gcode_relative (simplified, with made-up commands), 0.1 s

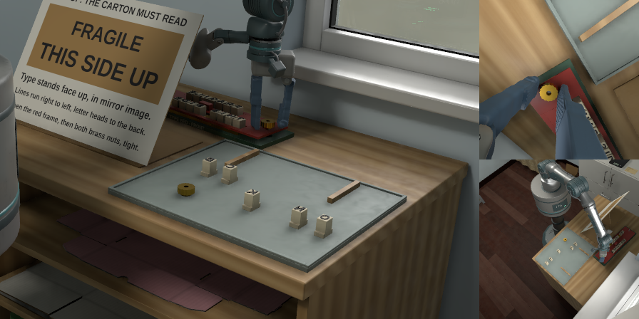R 714 51 41, 0 0 -100, -84 55 0, 36. Base. Camera -241 -1151 576, 56 74 -37, 81 -58 6

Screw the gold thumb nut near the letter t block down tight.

G91 G1 X0.3 Y-3.1 Z-0.1 A0.1 B0.1 C8.6 S35.8
